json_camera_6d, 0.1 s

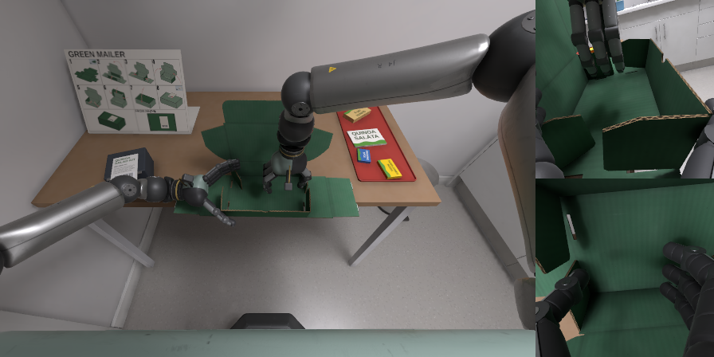R 51 15 660, -4 56 83, -100 -4 -2, 75, tips 0 -47 145, 23 45 147, 0 46 147, -23 45 146. L -93 40 645, 100 4 3, -3 94 -35, 126, tips 0 90 136, 23 -87 138, 0 -88 138, -23 -89 137. Base. Head 0 52. Camera 1407, 0 -62 -79
{"right": {"position": [0.051, 0.015, 0.660], "rotation": [-0.019, 0.826, -0.563, -0.999, -0.036, -0.019], "gripper": 0.075, "thumb": [0.000, -0.047, 0.145], "index": [0.023, 0.045, 0.147], "middle": [0.000, 0.046, 0.147], "ring": [-0.023, 0.045, 0.146]}, "left": {"position": [-0.093, 0.040, 0.645], "rotation": [0.039, -0.351, -0.936, -0.025, 0.936, -0.352], "gripper": 0.126, "thumb": [0.000, 0.090, 0.136], "index": [0.023, -0.087, 0.138], "middle": [0.000, -0.088, 0.138], "ring": [-0.023, -0.089, 0.137]}, "base": [0.000, 0.000, 0.000], "head": [-0.003, 0.909]}

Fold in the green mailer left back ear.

{"right": {"position": [0.052, 0.014, 0.661], "rotation": [-0.020, 0.822, -0.570, -0.999, -0.042, -0.024], "gripper": 0.075, "thumb": [0.000, -0.047, 0.145], "index": [0.023, 0.046, 0.146], "middle": [0.000, 0.045, 0.147], "ring": [-0.023, 0.045, 0.146]}, "left": {"position": [-0.097, 0.046, 0.656], "rotation": [0.042, -0.428, -0.903, -0.017, 0.903, -0.429], "gripper": 0.126, "thumb": [0.000, 0.094, 0.132], "index": [0.023, -0.091, 0.136], "middle": [0.000, -0.091, 0.137], "ring": [-0.023, -0.091, 0.137]}, "base": [0.000, 0.000, 0.000], "head": [-0.003, 0.909]}
